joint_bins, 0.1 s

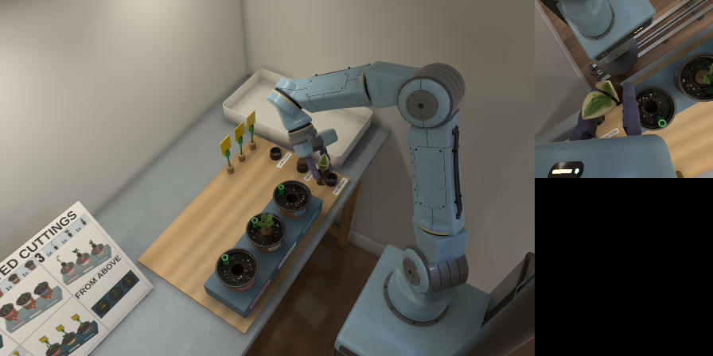R joints 40 20 39 105 -37 121 -18, 386 -23 1022, -61 28 -74, 39 92 2, 28. Torso joints 413. Base. Camera 114 556 1797, 37 -50 -78, -83 -55 -4

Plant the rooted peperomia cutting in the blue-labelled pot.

119 136 132 124 115 130 121 84 128 128 128 128
